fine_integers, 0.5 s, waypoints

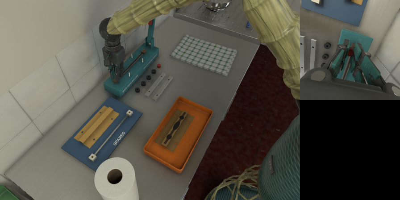R 836 -302 114, 1 3 -100, 95 -32 0, 14. Base. Camera 519 366 832, 15 -60 -78, -97 -23 -1
83622,-30153,11384,-25357,-18278,-390,1350,0,0,0

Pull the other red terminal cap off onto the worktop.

76438,-27381,9279,-25400,-18433,80,0,1,0,2
